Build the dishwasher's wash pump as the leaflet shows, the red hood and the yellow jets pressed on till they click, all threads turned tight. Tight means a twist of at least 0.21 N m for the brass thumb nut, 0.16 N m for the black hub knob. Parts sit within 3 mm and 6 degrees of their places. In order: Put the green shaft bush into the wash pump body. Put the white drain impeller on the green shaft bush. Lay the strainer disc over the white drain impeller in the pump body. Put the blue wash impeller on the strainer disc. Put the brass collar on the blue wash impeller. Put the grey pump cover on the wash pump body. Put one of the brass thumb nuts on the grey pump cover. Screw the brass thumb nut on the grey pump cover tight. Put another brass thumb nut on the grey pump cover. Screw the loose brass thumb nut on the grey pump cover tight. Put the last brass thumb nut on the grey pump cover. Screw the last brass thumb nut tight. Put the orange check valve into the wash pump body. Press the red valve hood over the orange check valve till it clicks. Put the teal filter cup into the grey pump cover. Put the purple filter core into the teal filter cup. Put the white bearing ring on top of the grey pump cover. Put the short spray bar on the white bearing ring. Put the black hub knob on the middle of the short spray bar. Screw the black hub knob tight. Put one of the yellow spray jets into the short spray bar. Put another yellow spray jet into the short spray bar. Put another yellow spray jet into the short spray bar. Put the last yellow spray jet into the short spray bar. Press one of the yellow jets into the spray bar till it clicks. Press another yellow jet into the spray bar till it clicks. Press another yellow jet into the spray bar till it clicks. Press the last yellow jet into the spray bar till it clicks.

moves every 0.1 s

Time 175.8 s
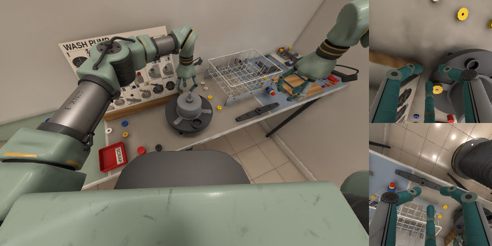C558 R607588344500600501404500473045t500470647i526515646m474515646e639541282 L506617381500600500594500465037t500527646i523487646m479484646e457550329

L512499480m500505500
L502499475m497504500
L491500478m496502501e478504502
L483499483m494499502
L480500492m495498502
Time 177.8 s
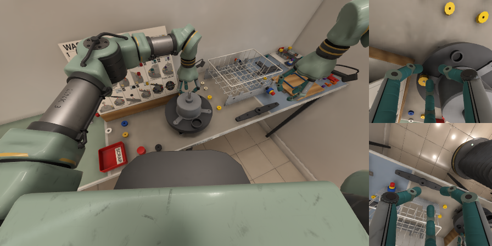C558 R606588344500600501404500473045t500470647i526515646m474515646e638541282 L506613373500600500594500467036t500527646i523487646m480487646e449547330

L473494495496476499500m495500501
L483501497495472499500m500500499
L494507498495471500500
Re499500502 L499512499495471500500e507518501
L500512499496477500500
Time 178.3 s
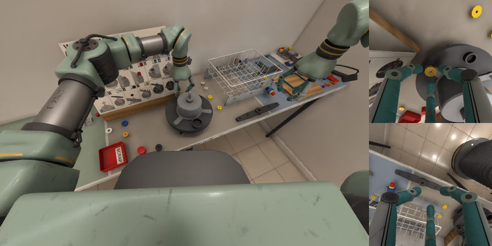C558 R607588344500600501404500473045t500470647i526515646m474515646e639541282 L500614372502600494600498504038t500527646i523487646m477487646e444550330

L499508499498487500500
hold
hold
hold
hold
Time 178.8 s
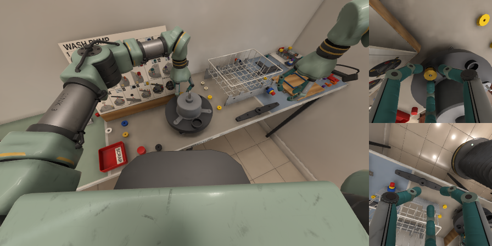C558 R606588344500600501404500473045t500470647i526515646m474515646e639541282 L500616372503600492598498520038t500527646i523487646m477487646e444552330

Lt500492500i493504500m507503500
Lt500496499i494503498m505503498
Lt500481491i476513487m523513487
Lt500496501i497502501m503502501
Lt500501501i500500501m501501500
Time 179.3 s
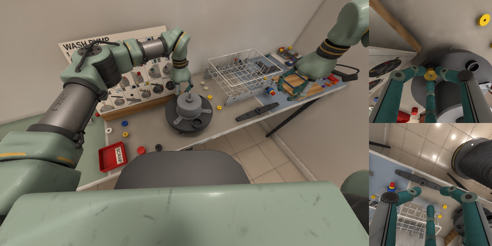C558 R606588344500600501404500473045t500470647i526515646m474515646e639541282 L500616372503600492598498520024t500519646i517490646m482489646e444552330

Lt500484492i479512487m522513487
Lt500468477i461522463m539523464
Lt500463470i457525452m543525453
L499498498500502500500
L499497498500505499500t500464472i459526455m541526454
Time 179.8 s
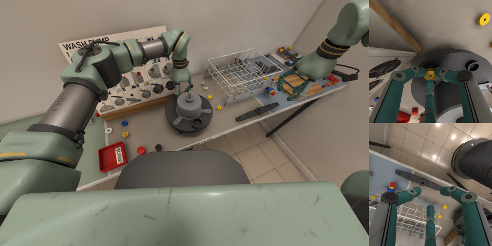C558 R606588344500600501404500473045t500470647i526515646m474515646e639541282 L500617372503600492598499518019t500517644i514490644m485489644e444552330

L498497498501508499500
L498497498501510499500
L499497498500511499500
L499497498500511499500
L499497498500511499500
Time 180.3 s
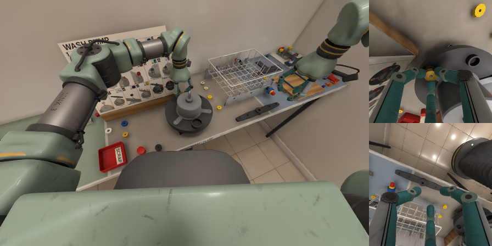C558 R606588344500600501404500473045t500470647i526515646m474515646e639541281 L500617372503600492600497503019t500517644i511488643m483492644e444552330

L499497497501511499500i463529456
L499497497501511499500
L499497497500511499500i465530457m545522453
L499497497500512499500
L499497497500512499500i466531458
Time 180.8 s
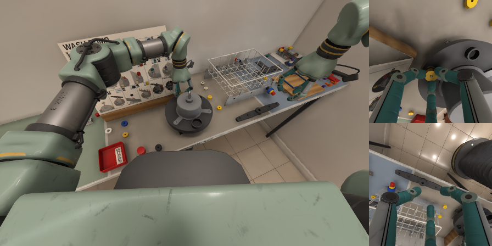C558 R606588344500600501404500473045t500470647i526515646m474515646e639541281 L499617372503600492599496485019t500518644i510488643m483493644e444551330

L499497497500511499500
L499497497500511499500
L499497497501510499500
L499497497501508499500i466532458m545521454
L499497497500506499500
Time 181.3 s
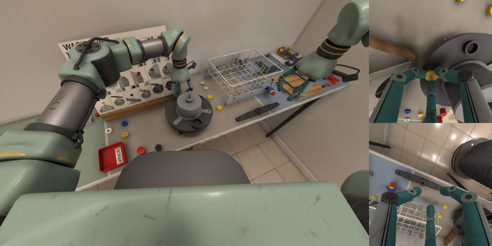C558 R606588344500600501404500473045t500470647i526515646m474515646e639541281 L500617372503600492596495471019t500518644i510489643m483493644e444550330

L499497497500504499500
L499497497500504500500
L499497497500504500500i467532457m545520453
L499497497500504500500
L499497497500504499500
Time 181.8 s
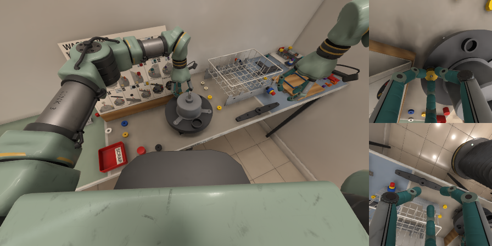C558 R606588344500600501404500473045t500470647i526515646m474515646e639541281 L500617372503600492594495466018t500518644i511489643m484492644e445550330

L499497497500505499500
L499497497500505499500t499464471i467533457m544521454
L499497497500505499500
L499497497500504499500
L499497497500504499500t499462471m544520455
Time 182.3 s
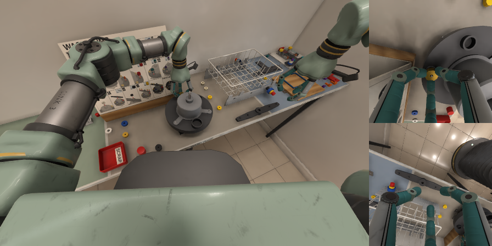C558 R606588344500600501404500473045t500470647i526515646m474515646e639541281 L499617372503600492592494460018t500519644i512490643m484492644e444550330

L499497497500504499500
L499497497500504500500t499462471i467533458
L499497497500505500500
L500497497500505499500t499462471m540524457
L500497497500505499500t499462471i465531458m537526459
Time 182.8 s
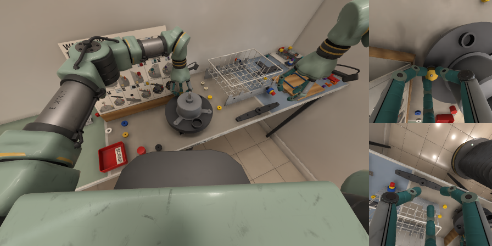C558 R606588344500600501404500473045t500470647i526515646m474515646e639541281 L499617372503600492590494456018t500519644i514493644m491487643e444550330

hold
hold
Lt499461470i464529458m534527460
hold
hold
L499498498500500500500t499461470i464529459m534528461
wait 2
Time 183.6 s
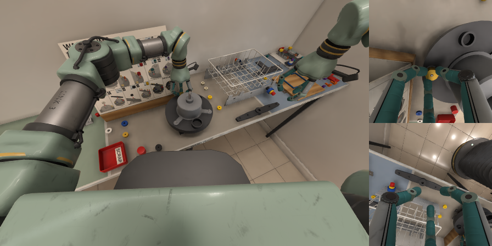C558 R607588344500600501404500473045t500470647i526515646m474515646e639541281 L499617372503600492589494455018t500520645i514493644m490488643e444550330

Li464528460m533529461
L499499498500500500500
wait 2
Li465527461m532530462
L499498498500499500500t500470481i471521475m526524475
L500498498500492500500t500490496i491508495m509508495
L501497497499484501500t500501500i501500500m500499500
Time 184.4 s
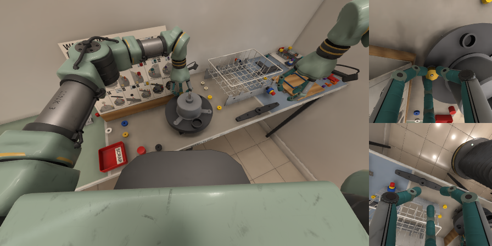C558 R607588344500600501404500473045t500470647i526515646m474515646e639541282 L499617372503600492592494460020t500521645i515493644m490487643e444550330

L501497497499479502500t500502500i501499500m498499500
L501498498499479502500t500503500i501499500m497500500
L500499498500486501500
L499499498500489500500i500499499m498501500
L499499498500475502500t500499499m499502499
